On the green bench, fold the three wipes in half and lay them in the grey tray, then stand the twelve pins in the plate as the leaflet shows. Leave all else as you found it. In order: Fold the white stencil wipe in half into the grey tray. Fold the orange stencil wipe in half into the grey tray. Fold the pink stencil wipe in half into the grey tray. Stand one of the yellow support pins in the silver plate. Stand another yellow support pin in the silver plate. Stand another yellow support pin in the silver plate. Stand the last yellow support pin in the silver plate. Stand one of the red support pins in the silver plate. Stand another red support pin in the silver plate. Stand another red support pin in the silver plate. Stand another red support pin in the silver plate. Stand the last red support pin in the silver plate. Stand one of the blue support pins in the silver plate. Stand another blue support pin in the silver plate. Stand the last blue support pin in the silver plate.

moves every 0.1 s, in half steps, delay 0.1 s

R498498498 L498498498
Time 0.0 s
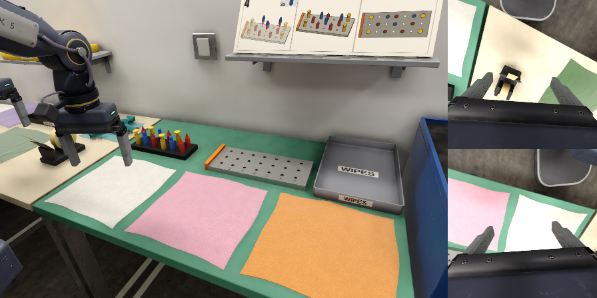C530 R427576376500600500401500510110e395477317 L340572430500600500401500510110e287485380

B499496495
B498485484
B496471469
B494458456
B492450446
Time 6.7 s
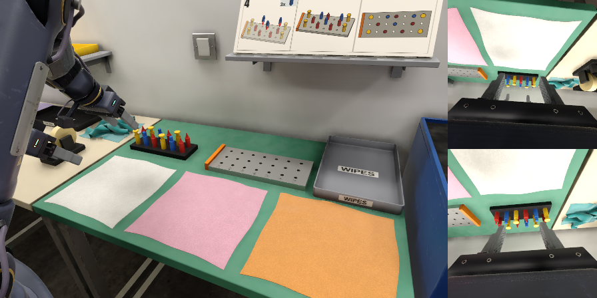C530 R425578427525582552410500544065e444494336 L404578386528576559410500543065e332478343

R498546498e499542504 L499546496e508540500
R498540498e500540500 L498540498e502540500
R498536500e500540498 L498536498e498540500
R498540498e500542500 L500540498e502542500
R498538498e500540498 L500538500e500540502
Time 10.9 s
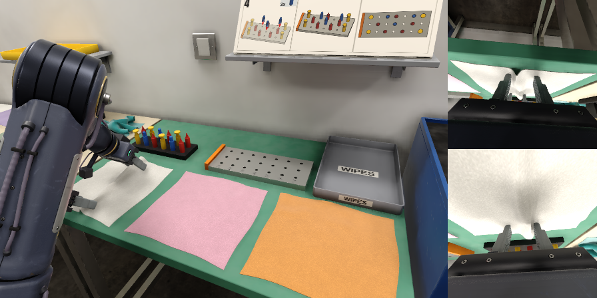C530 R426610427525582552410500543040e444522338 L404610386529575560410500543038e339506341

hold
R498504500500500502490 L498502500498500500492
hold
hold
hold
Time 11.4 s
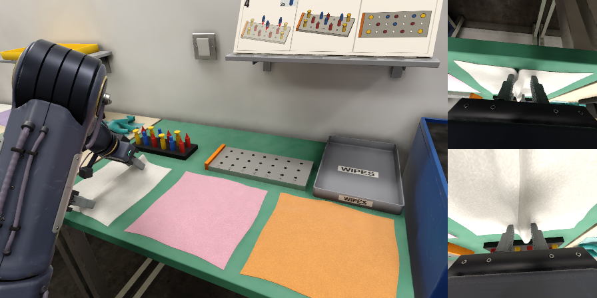C530 R426610427525582552410500544031e444522338 L404610386529575559410500543031e338506342

R498504500500500500490 L498504498500500500490
hold
L500502498
hold
hold
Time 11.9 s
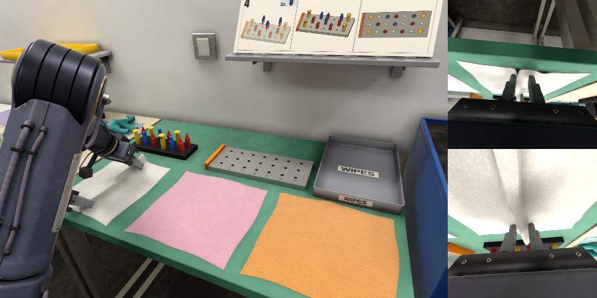C530 R426610427525582552410500544022e444522338 L404610386529575560410500543021e339506341

R498504500500500502490 L500502498500500500490
L500502498500500500490
hold
R498504498500500500494 L496504499498500502494
R498504498500500500494 L496504499500500502494
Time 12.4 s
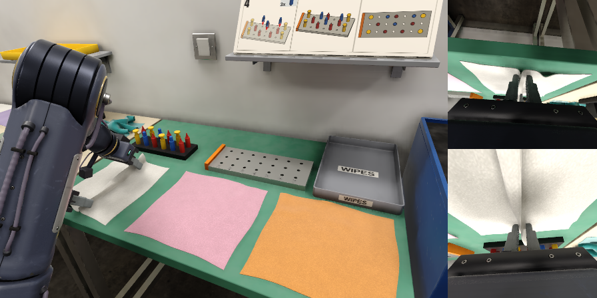C530 R426610427525582552410500544007e444522338 L405610386529575560410500543009e339506341

hold
hold
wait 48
L496500499
L496496499498500500523
L494494501
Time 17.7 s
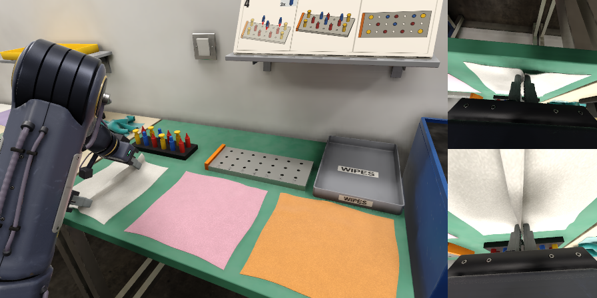C530 R426610427525582552410500544004e444522338 L404610386529575560410500543005e339506341

L491494502
L491494502
R498504500498498502495 L489496502
L491498502
R498504500500500500500 L493500503
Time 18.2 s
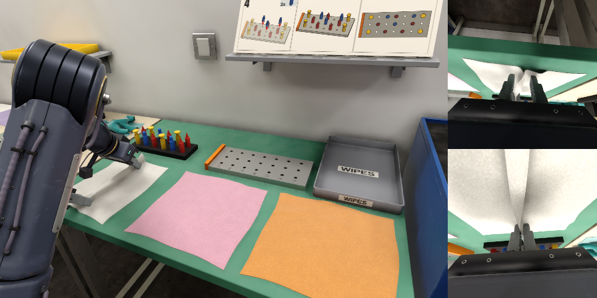C530 R426610427525582552410500543004e444522338 L402609387529575559410501544028e335505343

L496502501
L498506498
L500508498
L500508498498500498500
hold
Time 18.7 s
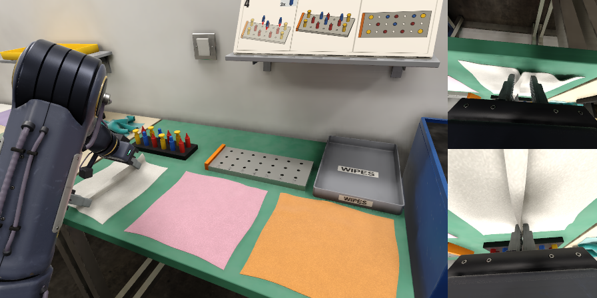C530 R425610427525582552410500543002e444522338 L402610387529575559410500543028e336505342

hold
L500504498500500500496
L502504498500500500493
L503504497
L505504497498500500490
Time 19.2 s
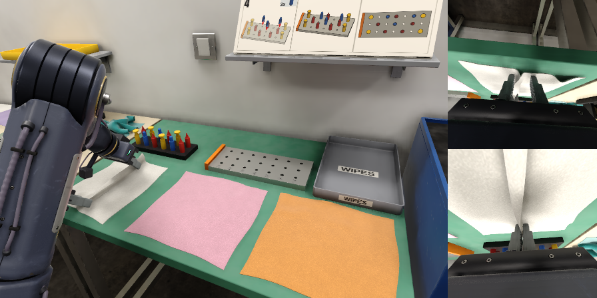C530 R425610427525582552410500543002e444522338 L402610387529575559410501543029e336505342

L505504495
L507504495
L507504495498502498490
L505504495498502498490
L505504495
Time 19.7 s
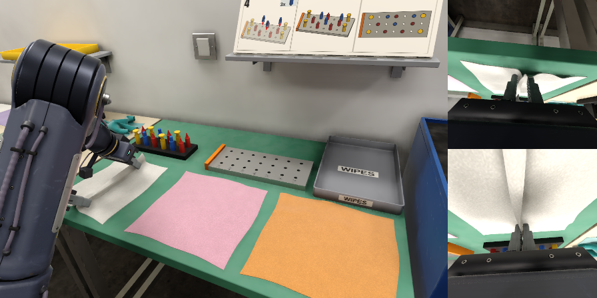C530 R425610427525582552410500543002e444522338 L403610387529575559410501543017e337505342

L505504497498500500494
L507504495498500500494
hold
L503504497
L505504497
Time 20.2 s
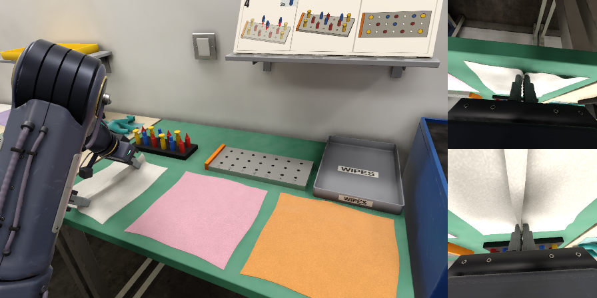C530 R425610427525582552410500543002e444522338 L404610386529575559410502543003e338506342

hold
L505504497498502500495
hold
hold
L503498497500500500511
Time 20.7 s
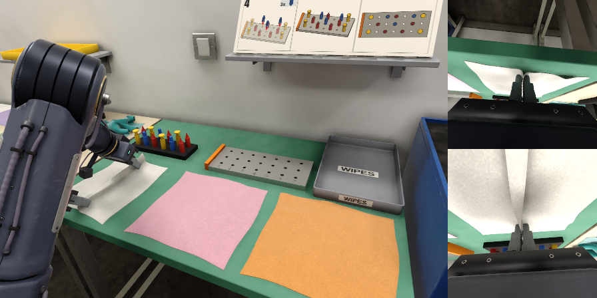C530 R425610427525582552410500543002e444522338 L404610386529575559410501543002e338506342

L502494498
L500490500
L498488500498500498525
L494488501500500500500
L489490502502500502500
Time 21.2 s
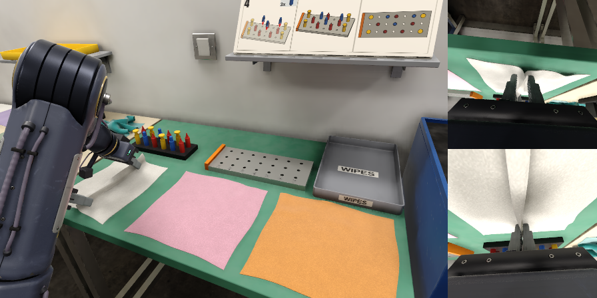C530 R425610427525582552410500543002e444522338 L404609386530575559410502543027e336505342

L489494504502500502500
L489498506
L490500506
L495502503
L498508502
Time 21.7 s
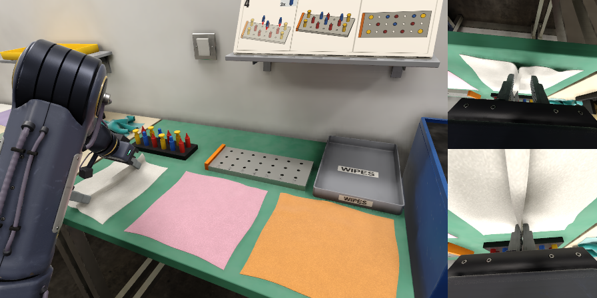C530 R425610427525582552410500543002e444522338 L402607388528575559410500543031e333505343

L500512500
L500512500
L498510500
L498506498
hold
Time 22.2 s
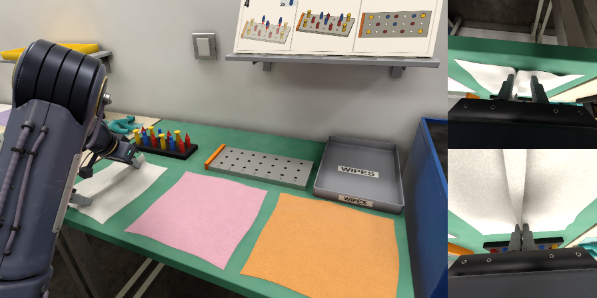C530 R425610427525582552410500543002e444522338 L401610388528575559410500543031e336505343

hold
L498502498500500500495
hold
hold
hold
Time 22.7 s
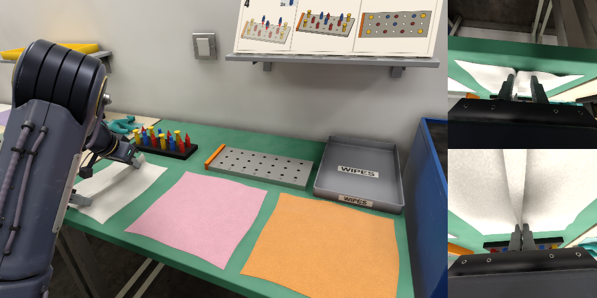C530 R425610427525582552410500543002e444522338 L401610388528575560410500543027e337505343

L498502498498500500495
L496502499
L496502501500500500495
L494502501
L494502501500500502495
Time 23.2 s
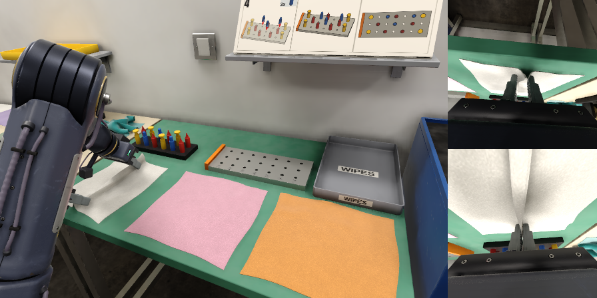C530 R425610427525582552410500543002e444522338 L401610388529575560410500543018e336505343

L494502501
L494502501498500500493
L491502502498500500493
hold
L492502500
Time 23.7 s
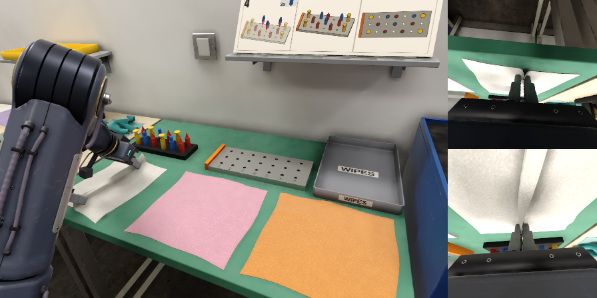C530 R425610427525582552410500543002e444522338 L400610389529575559410500543005e335505343

L491502502500500500495
L491502502
L492502500
hold
hold
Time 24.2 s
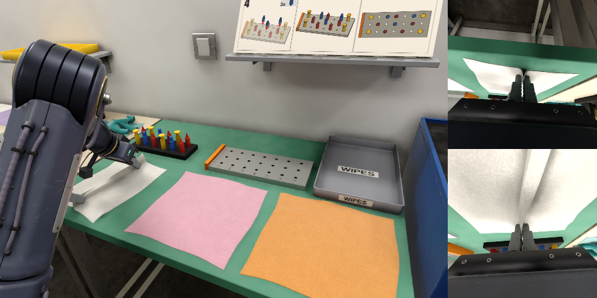C530 R425610427525582552410500543002e444522338 L399610389530575559410501544003e334505344

hold
L494502501
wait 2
L494502499
hold
R498500500 L496500499
R496496499 L497496497
R496488501 L499488496
R496478501 L503478495
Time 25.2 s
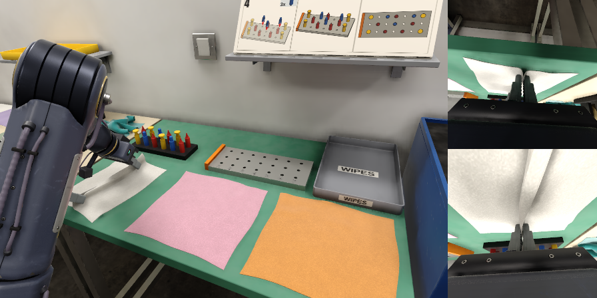C530 R425610427525582552410500543002e444522338 L399610390529575559410501543003e333505344

R496472501 L505474495
R496470501 L505472495
R494470501 L505470495
R494470501 L503470497
R496468501 L503468497
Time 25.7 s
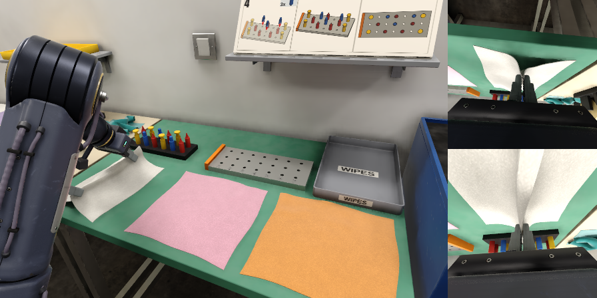C530 R424603427524582552410500543002e444521335 L400603389529575559410500543003e327505345

R496462501 L503464497
R496458501 L503460497
R496456501 L503456497
R496458501 L503456497
R496458499 L503458497
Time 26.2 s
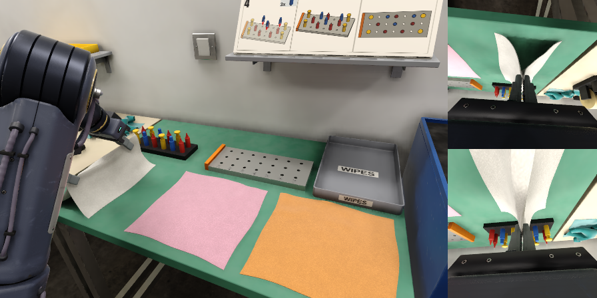C530 R423593428524582552410500543002e444519333 L401593388529575559410501543003e319506346

R496458499 L503460497
R496460499 L503460497
R498466500 L501466496
R498472500 L501470496
R498476500 L500478498
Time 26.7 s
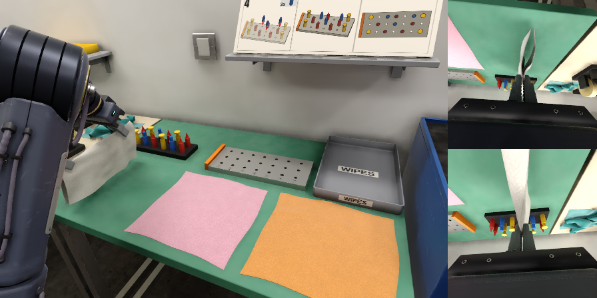C530 R422583428524582552410500543002e443517330 L402582388529575559410501543003e313507347

R498482500 L500484498
R498490500 L500492498
L500496498
hold
hold
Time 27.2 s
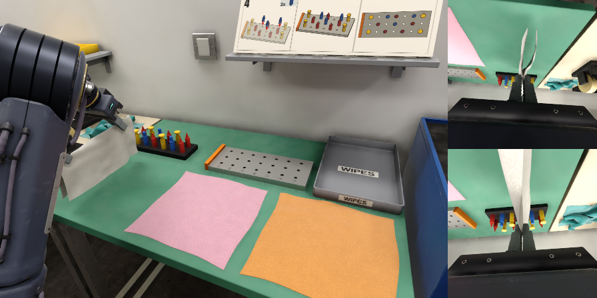C530 R422579428524582552410500543002e443517330 L402579388529575559410500543003e312507348

hold
hold
hold
hold
hold
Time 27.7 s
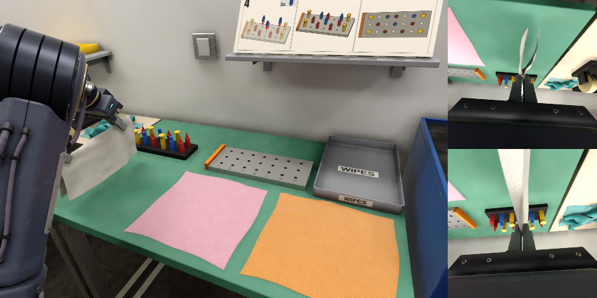C530 R422579428525582552410500543002e443517330 L402579388529575559410500543003e312507348

hold
hold
hold
hold
hold
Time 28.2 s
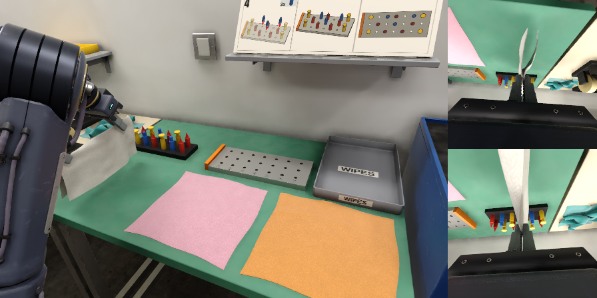C530 R422579428525582552410500543002e443517330 L402579388529575559410500543003e312507348

hold
hold
hold
hold
hold
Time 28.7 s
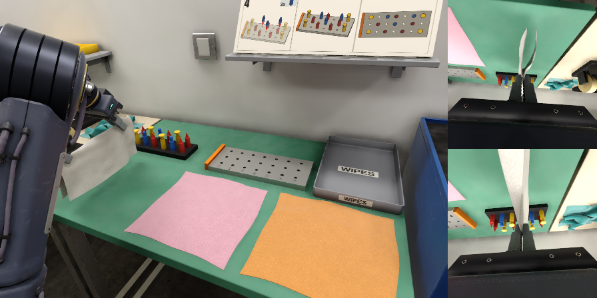C530 R422579428525582552410500543002e443517330 L402579388529575559410500543003e312507348

hold
B500497500
B501490500
B501482500
B501473500
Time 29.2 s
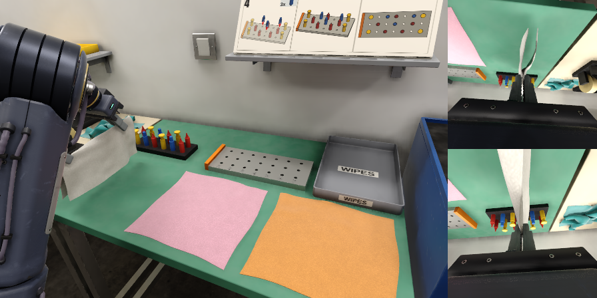C530 R423579428525582552410500543002e445517329 L403579387529575559410501543003e314507347

B502466500
B502459500
B503453500
B503447500
B503441500
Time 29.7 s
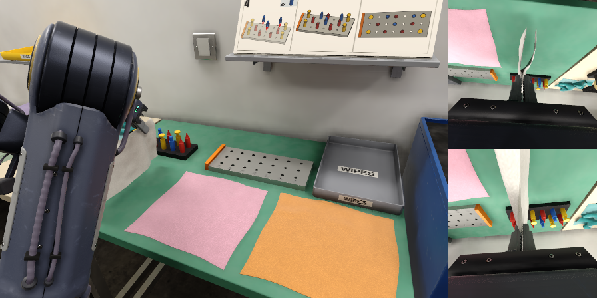C530 R442579420525582552410500543002e463517321 L422579379529575559410501543003e332507339

B503438499
B504434500
B504433500
B504430500
B504430500
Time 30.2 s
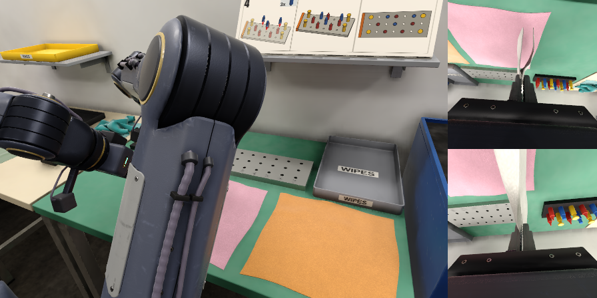C530 R474579407525582552410500543002e495517308 L454579366529575559410501543003e364507326

B504431500
B504433500
B503436500
B503439500
B503444500
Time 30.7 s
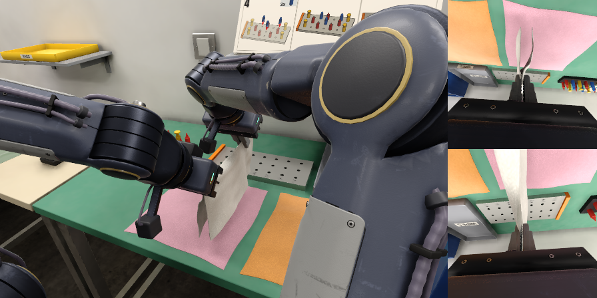C530 R509579392524582552410500543002e530517293 L489579351529575559410500543003e399507311

B503449500
B503454500
B502463500
L496498499500500500500 B502469500
B501477499
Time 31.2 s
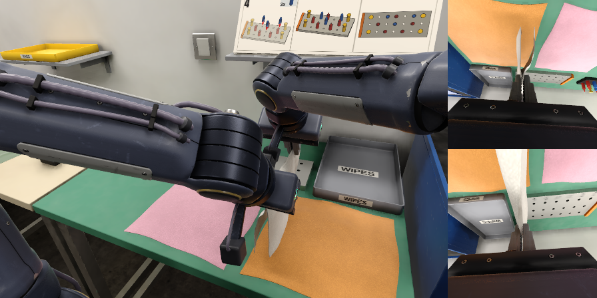C530 R534579382524582552410499543002e555517283 L514579341529575559410500543003e424507301

B501485500
B500493500
hold
hold
hold
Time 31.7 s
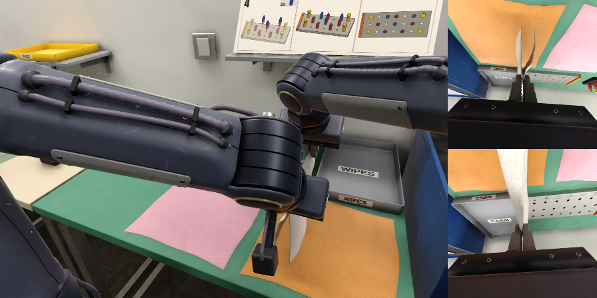C530 R541579379525582552410500543002e562517280 L521578338529575559410500543003e431507298

hold
hold
hold
hold
hold
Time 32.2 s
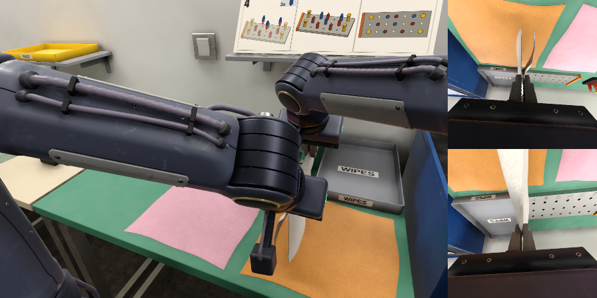C530 R540579379525582552410500543002e561517280 L521578338529575559410500543003e431507298

hold
hold
hold
hold
hold
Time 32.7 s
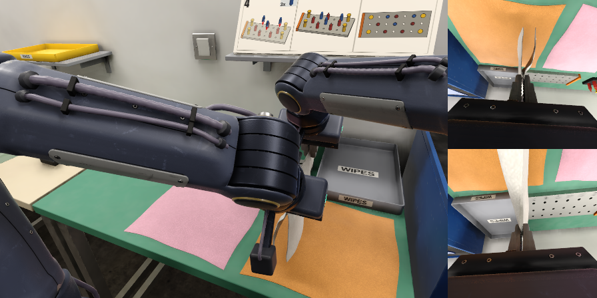C530 R540579379525582552410500543002e561517280 L521578338529575559410500543003e431507298

hold
hold
hold
hold
hold
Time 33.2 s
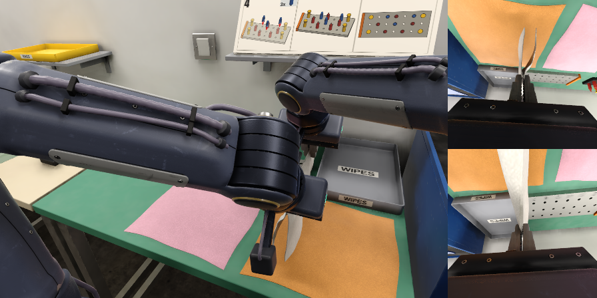C530 R540579379525582552410500543002e561517280 L521578338529575559410500543003e431507298

hold
hold
R501498504503500505500 L501498504
R504498511504500509500 L504498511
R508498522507500516500 L508500522
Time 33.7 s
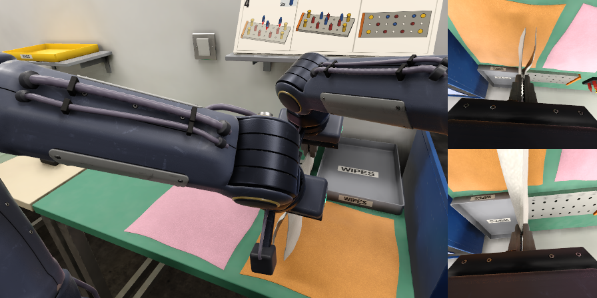C530 R540579379523582552410498543002e562517280 L521578338529575559410500543003e431507298

R510498531510500521500 L510500531
R512498537513500525500 L512498537
R514498540513500525500 L514498538
R517498543513500525500 L514500540
R515498542511500523500 L514498540
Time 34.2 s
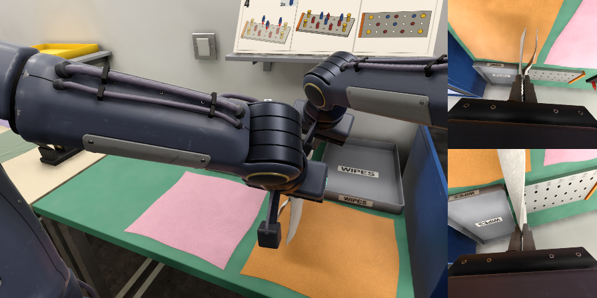C530 R544579388508580560413477543002e567520281 L524579347529576559410500543003e436506299

R516498538510500519500 L514498538500500500500
R515498536509500516500 L515498536
R517498536509500516500 L517498536
R518500539509500516500 L516500538
R518500541509500516500 L516502538
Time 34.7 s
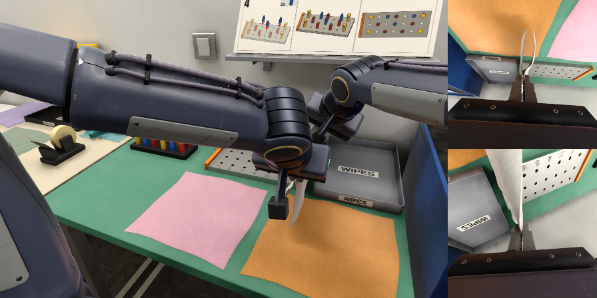C530 R548579400494574567419458540002e574526286 L529578359528576559410500543003e443506300

R516500540509500516500 L516500538
R518500539507500514500 L518498539
R518500539506500511500 L517500536
R515500536506500510500 L515502534
R515502534505500507500 L515504534
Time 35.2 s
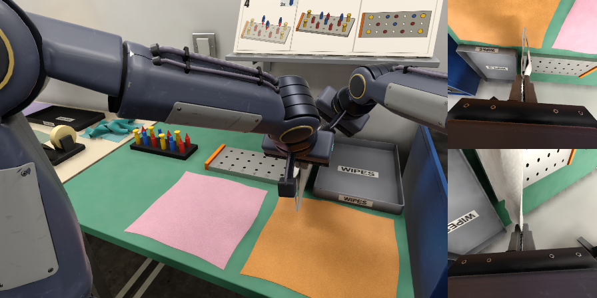C530 R554579411483568571425444536002e579534292 L534579370528576559410500543003e451506304

R518506529503500505500 L516506528
R521512525 L519510525
R524518522502500500500e512534521 L524518520
R525522518 L527522516
R519516508 L517514508
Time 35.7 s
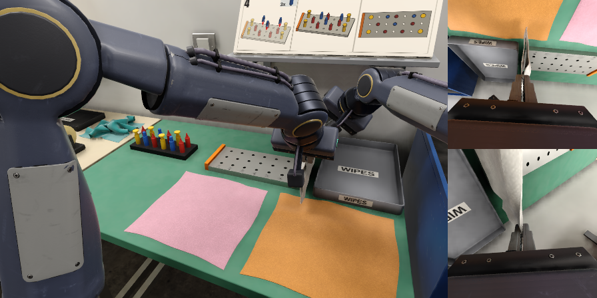C530 R559582419481566573428440535002e581542298 L540582378528576559410500543003e460508307

R504502501 L504502501
hold
hold
hold
hold
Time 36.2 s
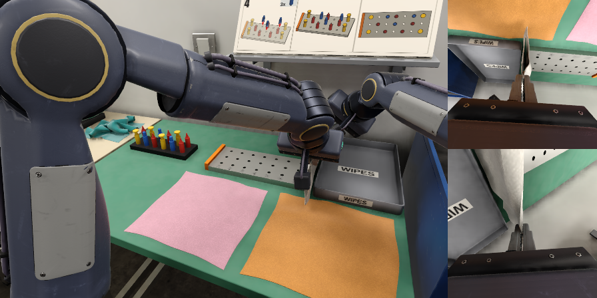C530 R562584420481566573428440535002e582545299 L542584379528576559410500543003e463509308

hold
R496498499
hold
R498498500
hold
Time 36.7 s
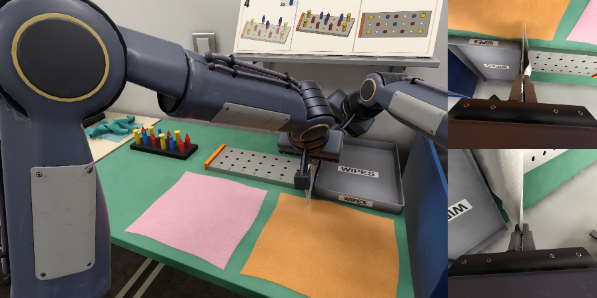C530 R561584420481566573428440535002e582545300 L542584379528576559410500543003e463509308

hold
hold
hold
hold
hold
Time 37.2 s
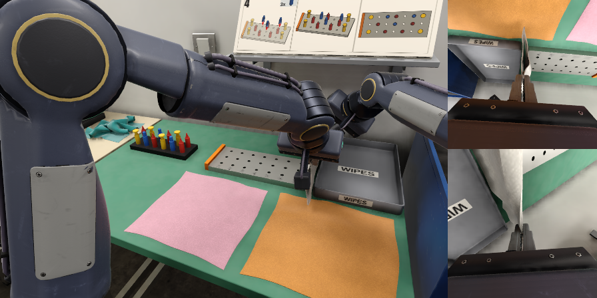C530 R562584420481566573428440535002e582545300 L542584379528576559410500543003e463509308

hold
hold
hold
hold
hold
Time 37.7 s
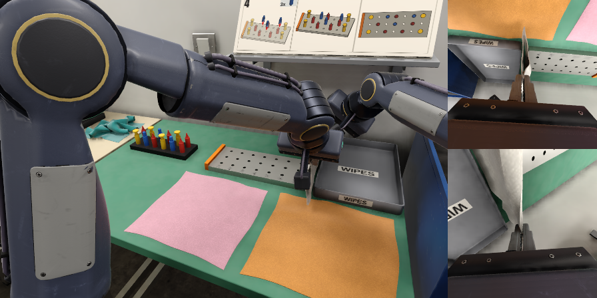C530 R562584420481566573428440535002e582545300 L542584379528576559410500543003e463509308

hold
hold
R513510505 L511510504
R527520510 L525520509
R532522513 L532522513
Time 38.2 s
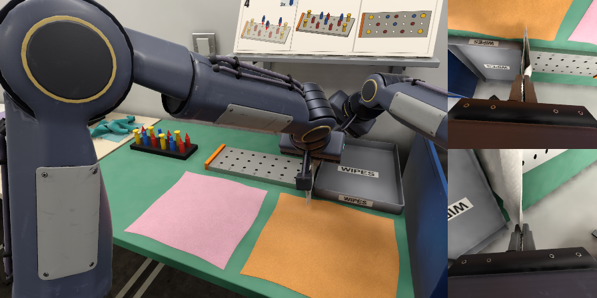C530 R564586421481566573427441535002e582546300 L544586380528576559410500543003e464509309

R530518511 L530518511498500498500
R531516509500502498500 L529516508499500496500
R531516509499502496500 L531516507499500496500
R531516507497500493500 L532514505497500493500
R532516505497500493500 L532516505497500493500
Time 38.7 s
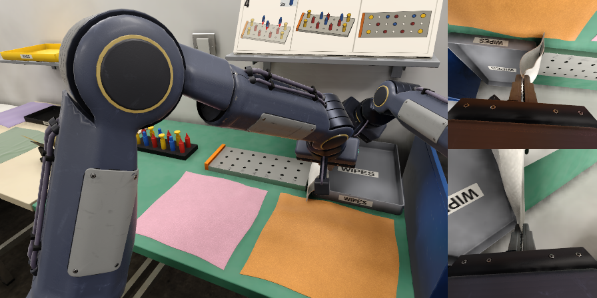C530 R573592424482567572427442536002e584552303 L553591383530576558410503543003e474513312

R532516505496500491500 L532518505497500493500
R532520503494500489500 L532518503497500493500
R532518503495500487500 L531518500497500493500
R530516502495500487500 L531518500497502493500
R516510499496502491500 L516510501497502495500
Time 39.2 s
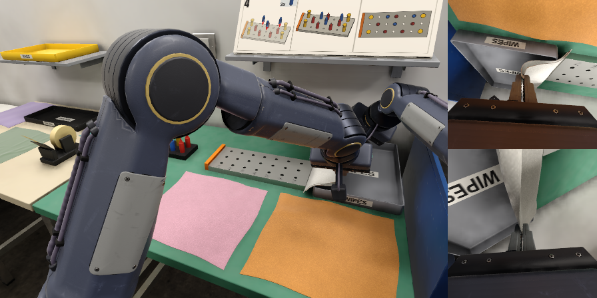C530 R582597426489572569421451538002e583556306 L563597384535575556410510543003e481517315

R504502499 L502502500498500498500
R498498500500500498500
hold
L498498498
R500498498 L500498498
R511506498497500493500 L513506499498500498500
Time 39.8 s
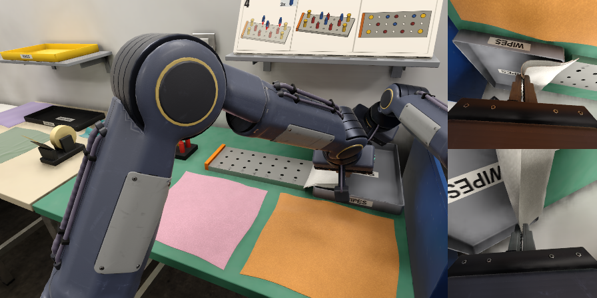C530 R584598426491573568420454539002e581557308 L564598385536575555410511543003e482518316

R523514499493500486500 L523514499497500495500
R529518498492500482500 L529518498499500494500
R529514496492500480500 L528516496499500496500
R526514491490500479500 L527516489498500498500
R524516491490500479500 L525516489499500496500
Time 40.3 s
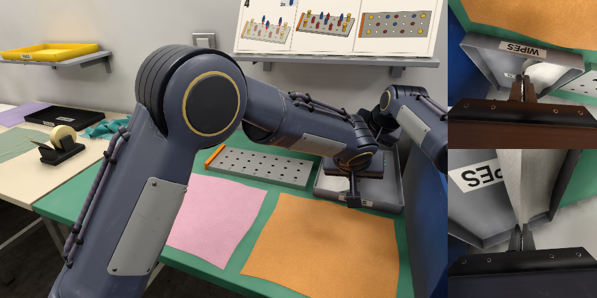C530 R591602425502578563414469541002e579559310 L571602384538575554411515543003e487522317

R525516489492500482500 L525516489
R521512490493502484500 L521512490
R514508493495502487500 L514508493
R507504495496500491500 L507504495498500498500
R503502497 L503502497
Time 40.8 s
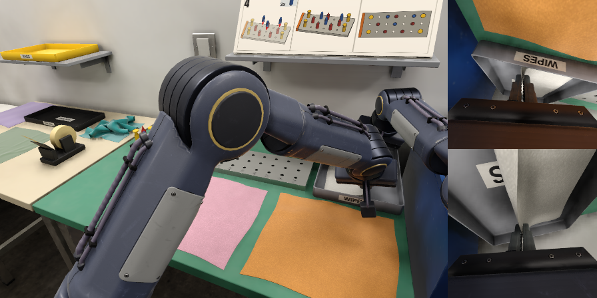C530 R596606423514581557411485543002e576559312 L577606382540574554411516543003e493525316

R500500498500500498500
hold
hold
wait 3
L496496499
hold
